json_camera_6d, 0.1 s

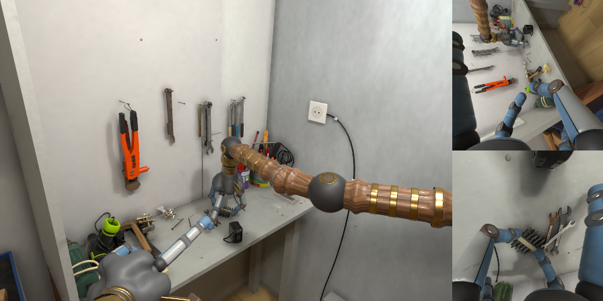R -1 244 1220, -7 91 41, -91 -23 35, 42, tips 0 -31 178, 141 0 161, 0 31 178, -142 0 161. L -155 236 604, 0 8 100, 63 78 -6, 15, tips 0 17 179, 146 0 157, 0 -17 179, -141 0 162. Camera 694, 2 -93 -37
{"right": {"position": [-0.001, 0.244, 1.220], "rotation": [-0.409, 0.346, -0.844, -0.910, -0.228, 0.347], "gripper": 0.042, "thumb": [0.000, -0.031, 0.178], "index": [0.141, 0.000, 0.161], "middle": [0.000, 0.031, 0.178], "ring": [-0.142, 0.000, 0.161]}, "left": {"position": [-0.155, 0.236, 0.604], "rotation": [0.777, -0.627, 0.046, 0.629, 0.775, -0.061], "gripper": 0.015, "thumb": [0.000, 0.017, 0.179], "index": [0.146, 0.000, 0.157], "middle": [0.000, -0.017, 0.179], "ring": [-0.141, 0.000, 0.162]}}

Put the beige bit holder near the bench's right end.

{"right": {"position": [-0.001, 0.241, 1.219], "rotation": [-0.409, 0.346, -0.844, -0.910, -0.230, 0.347], "gripper": 0.027, "thumb": [0.000, -0.017, 0.171], "index": [0.133, 0.000, 0.167], "middle": [0.000, 0.012, 0.168], "ring": [-0.134, 0.000, 0.167]}, "left": {"position": [-0.155, 0.236, 0.604], "rotation": [0.778, -0.627, 0.046, 0.629, 0.775, -0.061], "gripper": 0.015, "thumb": [0.000, 0.017, 0.179], "index": [0.146, 0.000, 0.158], "middle": [0.000, -0.018, 0.179], "ring": [-0.145, 0.000, 0.158]}}
